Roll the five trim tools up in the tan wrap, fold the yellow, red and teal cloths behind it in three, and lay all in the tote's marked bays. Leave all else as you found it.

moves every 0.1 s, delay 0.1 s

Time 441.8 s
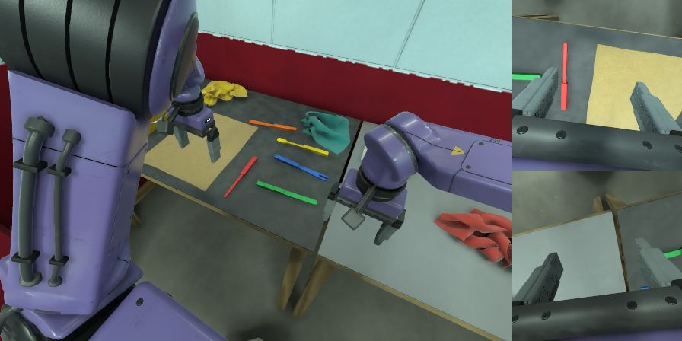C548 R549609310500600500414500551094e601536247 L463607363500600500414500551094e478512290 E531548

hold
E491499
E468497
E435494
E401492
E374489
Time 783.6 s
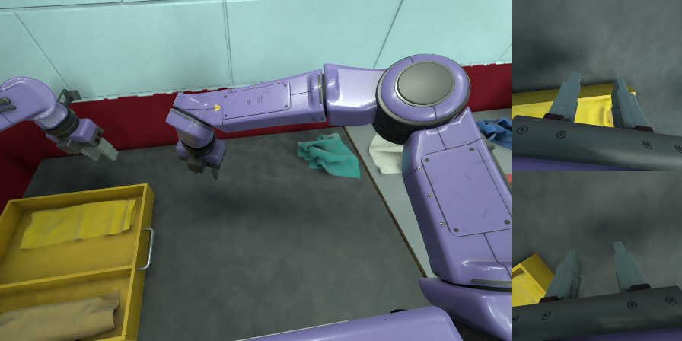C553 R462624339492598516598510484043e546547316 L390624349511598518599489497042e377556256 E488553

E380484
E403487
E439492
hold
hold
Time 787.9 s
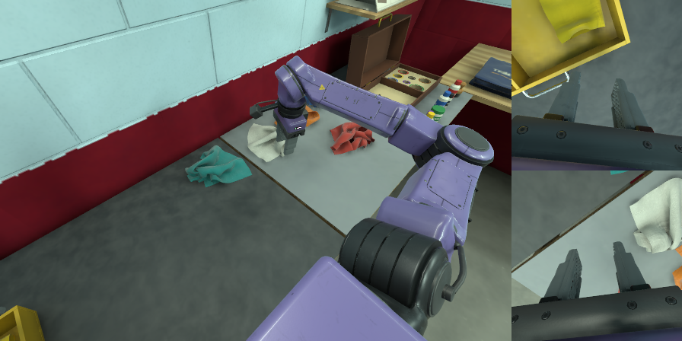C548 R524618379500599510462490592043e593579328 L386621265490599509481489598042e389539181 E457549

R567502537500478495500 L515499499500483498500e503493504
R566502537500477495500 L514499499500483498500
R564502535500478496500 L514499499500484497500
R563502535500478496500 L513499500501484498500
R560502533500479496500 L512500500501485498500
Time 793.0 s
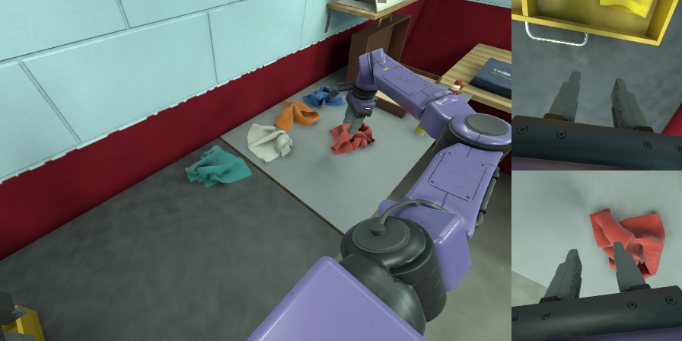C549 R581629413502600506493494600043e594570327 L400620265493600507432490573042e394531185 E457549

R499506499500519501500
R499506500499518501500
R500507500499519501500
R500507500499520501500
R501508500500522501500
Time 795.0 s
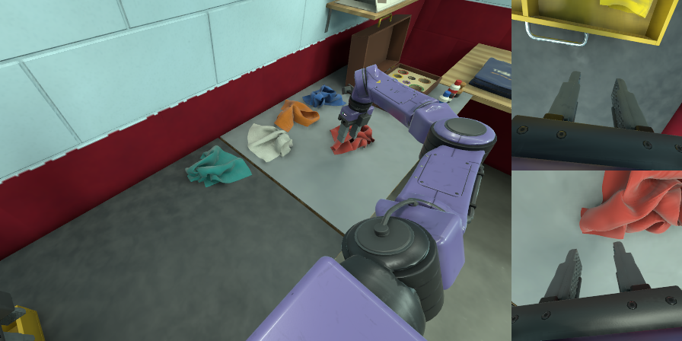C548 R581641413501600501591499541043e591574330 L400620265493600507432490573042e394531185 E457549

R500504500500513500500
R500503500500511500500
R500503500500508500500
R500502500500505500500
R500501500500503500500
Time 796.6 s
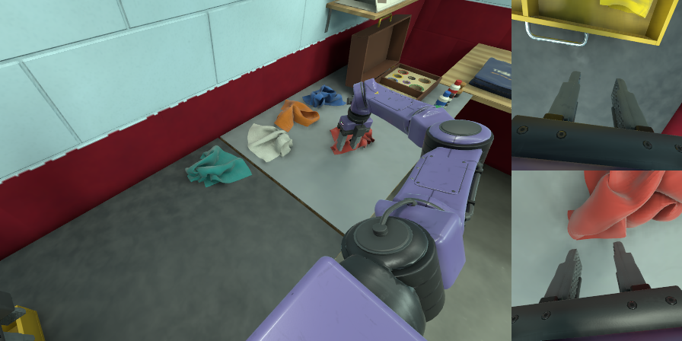C548 R583652411500600500598500520043e591575330 L400620265493600507432490573042e394531185 E457549

R500518505
R499512508
R498506510
R498503509
R498503506500500500497
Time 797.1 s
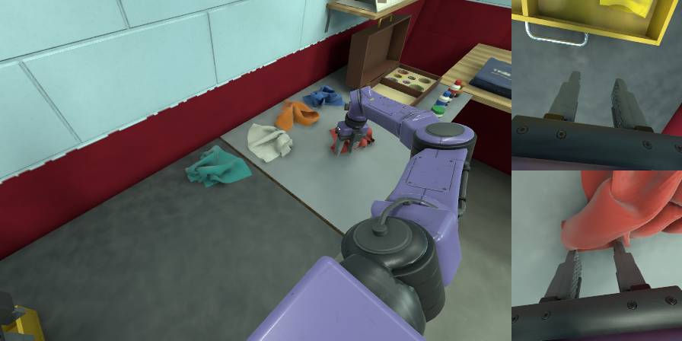C548 R583658413500600500598500519043e588578332 L400620265493600507432490573042e394531185 E457549

R499505503500501500509
R499507501
R500509501
R500508500
R500507500
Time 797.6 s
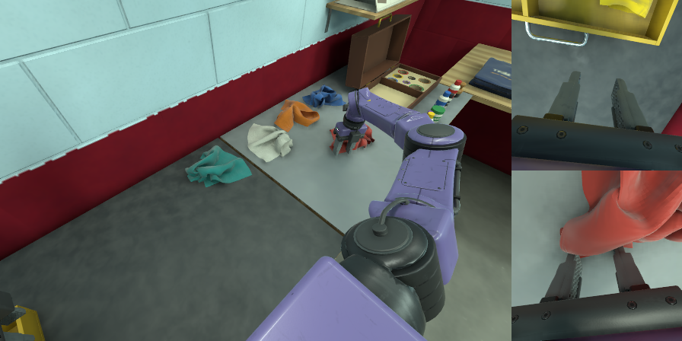C548 R582660414500600500598500519042e586580334 L400620265493600507432490573042e394531185 E457549

hold
hold
hold
R500504500
R500503500499499501493
hold
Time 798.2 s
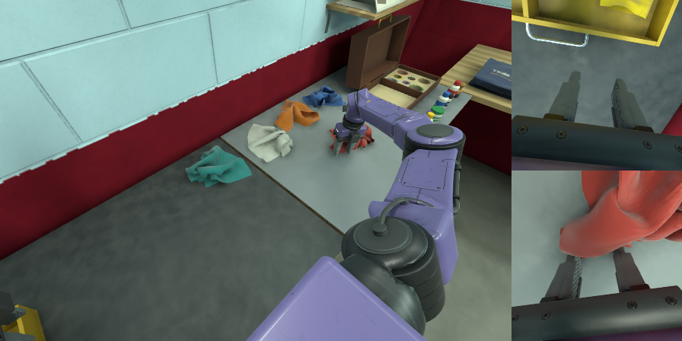C548 R582660415501600501598499518042e586580335 L400621265493600507432490573042e394531186 E457549

R499503500
hold
R499503500
R499503500499500501493
hold
hold
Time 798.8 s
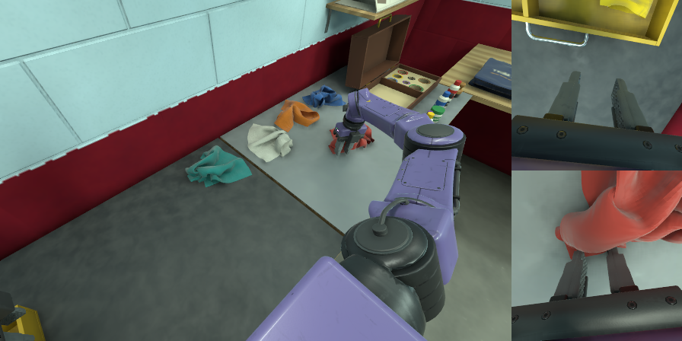C548 R582660415500600501598500519028e586580334 L400621265493600507432490573042e394531186 E457549

hold
R499503500499500500493
R498503500
R498503500500500500492
hold
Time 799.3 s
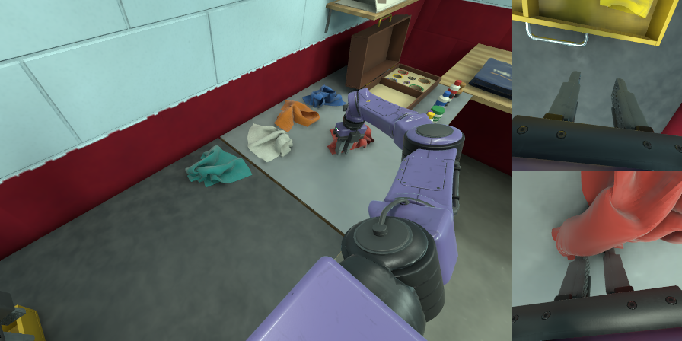C548 R582660415500600500598500519014e586580334 L400621265493600507432490573042e394531186 E457549

R498503499
hold
hold
hold
R499503499499500500495
hold
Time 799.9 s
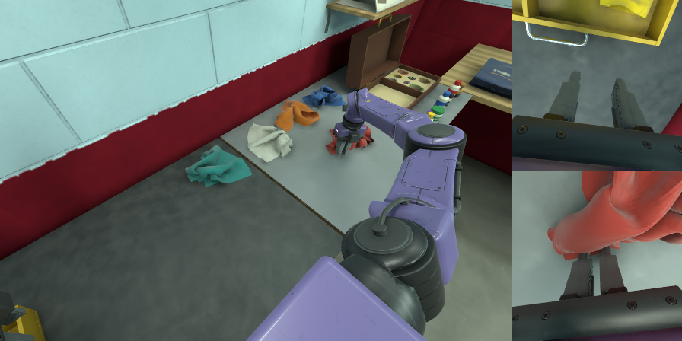C548 R582660414500600501598500519014e586580334 L400621265493600507432490573042e394531186 E457549

hold
R499503500499499501497
hold
R499503500499499501508
hold
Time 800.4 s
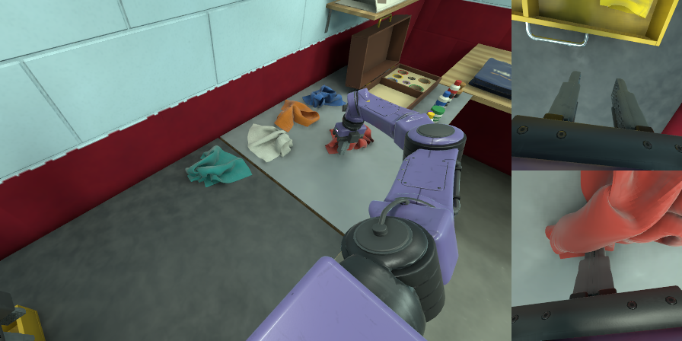C548 R582660414500600501598500519000e586580334 L400621265493600507432490573042e394531186 E457549

hold
hold
R500503500500500500495
hold
hold
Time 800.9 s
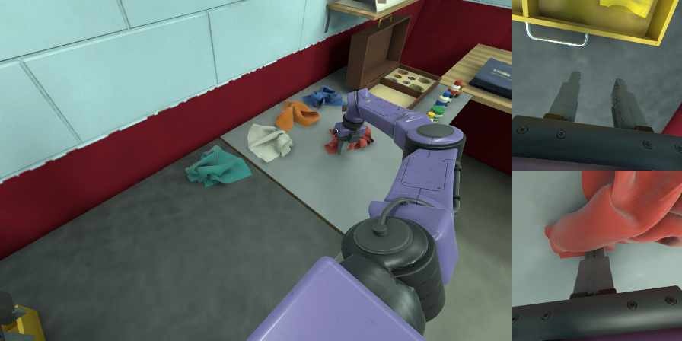C548 R582660414500600501598500519000e586580334 L400621265493600507432490573042e394531186 E457549

R499503499499500500500
hold
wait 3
R499499499499500500510
R498495498499500500518
R495494499500500498500
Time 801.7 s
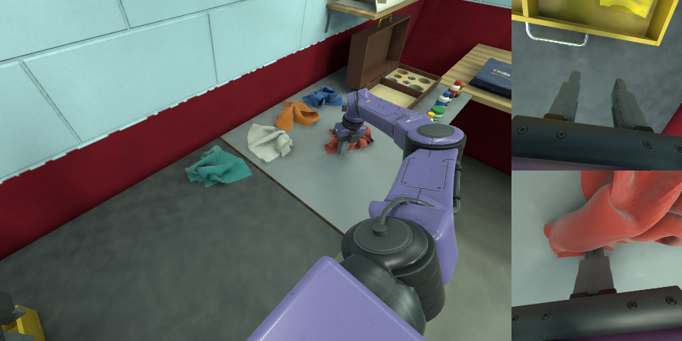C548 R581660414500600500598500519010e586580334 L400621265493600507432490573042e394531186 E457549

R490494500501500496513
R484496501501500494500
R480497502502500492512
R480499502501500492500
R483499503501500493500
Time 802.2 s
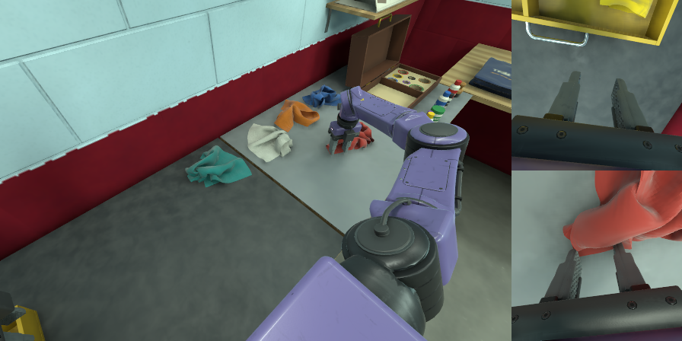C548 R577658414505600501598495519043e586579334 L400620265493600507432490573042e394531185 E457549

R489501502501500495500
R494503501
R498505500
R500506500
R501507500
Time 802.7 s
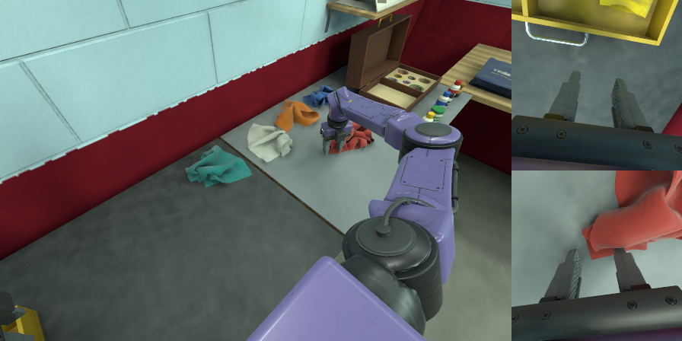C548 R573659415512599502597488519043e585580335 L400620265493600507432490573042e394531185 E457549

R501506500
hold
hold
hold
R503502500499500501503
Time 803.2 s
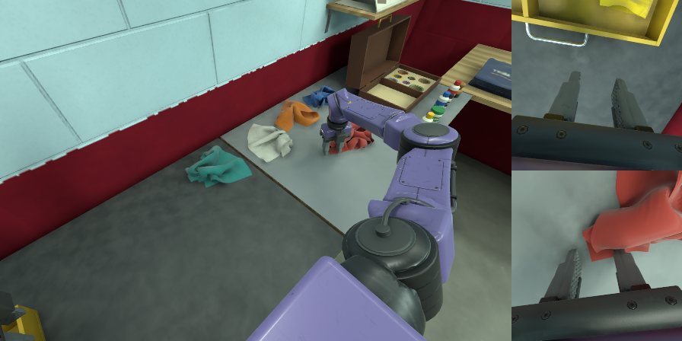C548 R573660415511599502598488518043e584581336 L400621265493600507432490573042e394531186 E457549

R505501501499500502500
R506499501499500504500
R508498501499500505500
R507498502500500505500
R506500502500500504500
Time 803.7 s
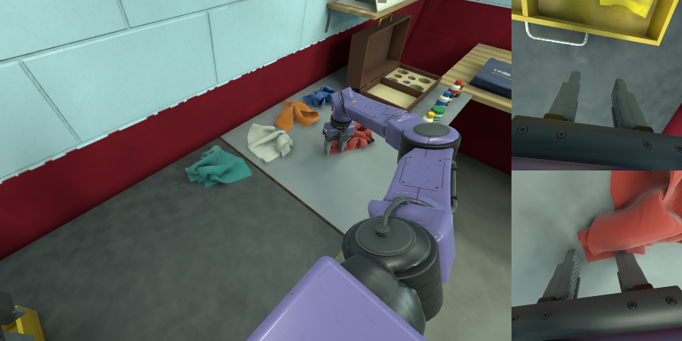C549 R575660415507600501598493519046e584580335 L400620265493600507432490573042e394531185 E457549

R504503501500500503500
R503505501
hold
hold
hold
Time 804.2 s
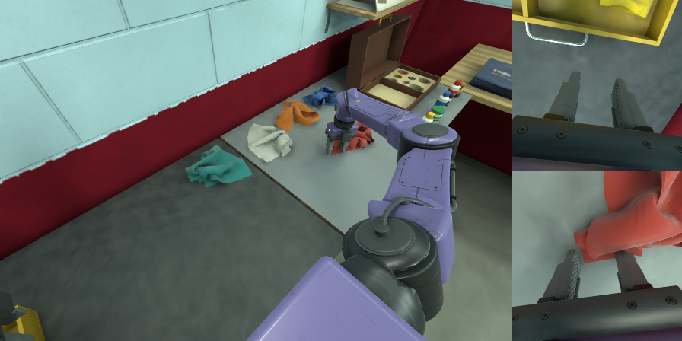C548 R576660416504600501598496519046e584581335 L400621265493600507432490573042e394531186 E457549

hold
R500503500499500500494
R500503500499500500487
hold
R500503500500500500481
hold
R501503500500500499500
hold
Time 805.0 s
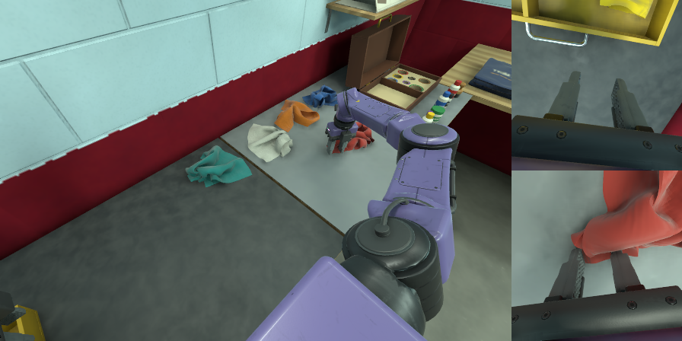C548 R577660416504600501598495518027e584581336 L400621265493600507432490573042e394531186 E457549

R499503500499499500497
R499503500499500500490
hold
R499503500499500500509
hold
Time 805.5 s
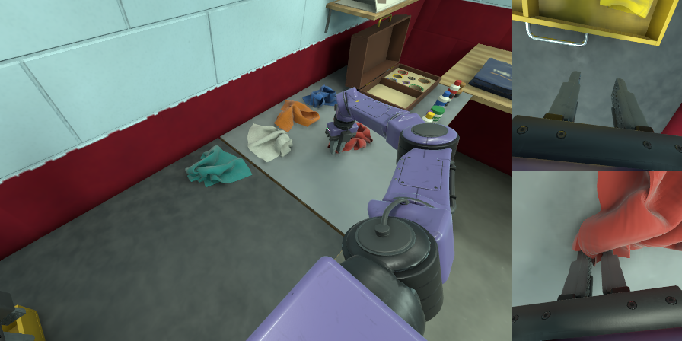C548 R577660416505600501598494519019e584581336 L400621265493600507432490573042e394531186 E457549

hold
hold
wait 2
R499503500500500501490
hold
R499503500
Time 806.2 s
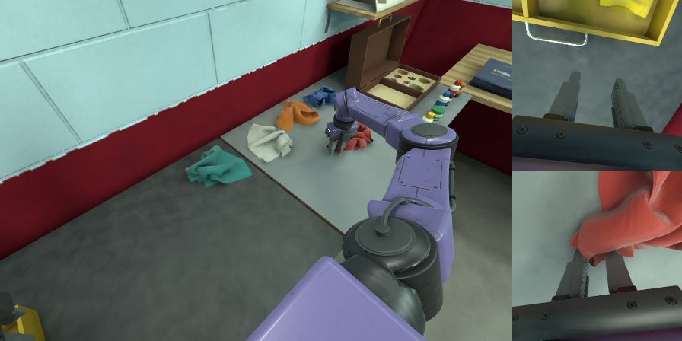C548 R577660416505600501598494519016e584581336 L400621265493600507432490573042e394531186 E457549

hold
hold
R499503500499500500493
hold
hold
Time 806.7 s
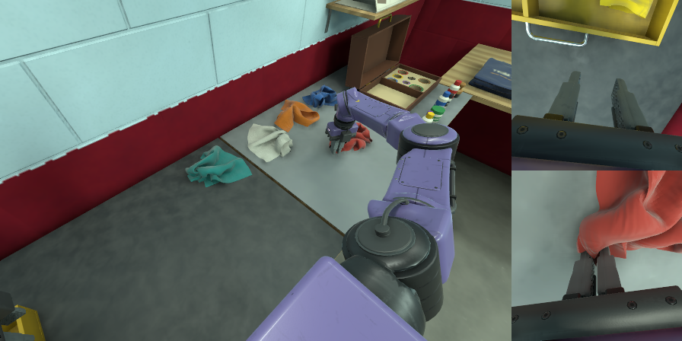C548 R577660416505600501598495519010e584581336 L400621265493600507432490573042e394531186 E457549

hold
hold
R499503500500500500495
R499503500500500500495
hold
hold
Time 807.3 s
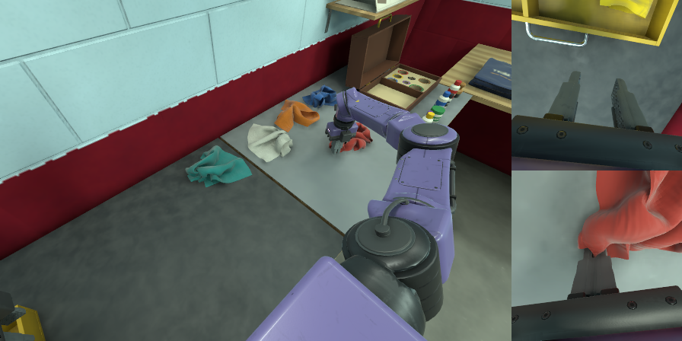C548 R576660416505600502598494518003e584581336 L400621265493600507432490573042e394531186 E457549

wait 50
R500494498499499501500
R499484496499499502500
R500469493499500503500
R500458491499500504500
R499456491499500504500
R499463492499500503500
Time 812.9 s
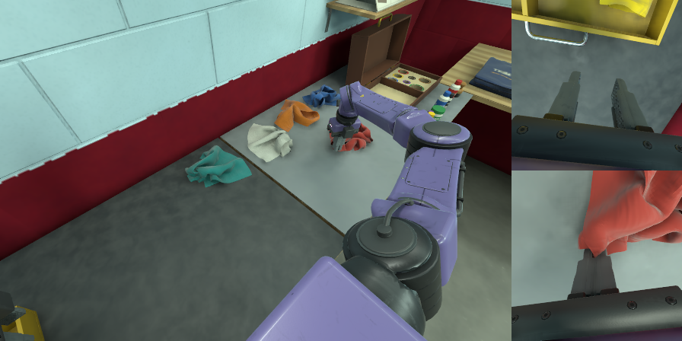C549 R576653414503600501598497519003e587577333 L400620265493600507432490573042e394531185 E457549

R499476495
hold
hold
hold
hold
